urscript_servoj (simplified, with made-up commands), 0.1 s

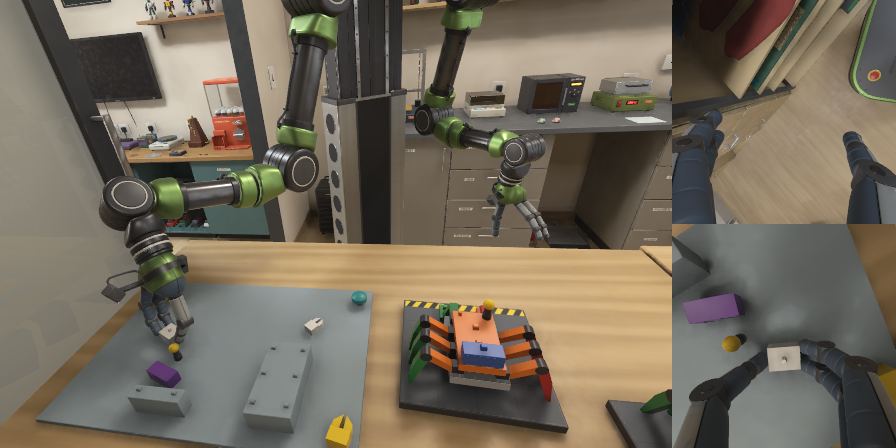R joints 71 15 89 40 -100 82, 309 -669 880, 6 -17 -98, -86 -52 4, 30, tips 0 -24 146, 12 24 146, -12 23 147. L joints 0 -25 117 0 -107 0, 330 221 798, 42 0 -91, -91 0 -42, 126, tips 0 75 145, 12 -74 147, -12 -74 147. Torso joints 673. Base. Camera 841 -559 1312, -80 35 -48, 44 89 -8
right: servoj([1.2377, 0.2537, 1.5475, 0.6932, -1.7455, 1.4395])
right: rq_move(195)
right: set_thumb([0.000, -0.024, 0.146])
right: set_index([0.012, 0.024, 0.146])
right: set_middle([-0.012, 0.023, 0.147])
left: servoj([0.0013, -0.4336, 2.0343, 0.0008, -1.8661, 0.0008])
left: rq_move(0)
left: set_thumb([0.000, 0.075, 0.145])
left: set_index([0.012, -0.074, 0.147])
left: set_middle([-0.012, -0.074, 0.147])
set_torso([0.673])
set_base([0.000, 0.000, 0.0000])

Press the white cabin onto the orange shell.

right: servoj([1.2378, 0.2528, 1.5453, 0.6931, -1.7446, 1.4387])
right: rq_move(230)
right: set_thumb([0.000, 0.011, 0.126])
right: set_index([0.012, -0.004, 0.134])
right: set_middle([-0.012, -0.006, 0.134])
set_base([0.000, 0.000, 0.0002])
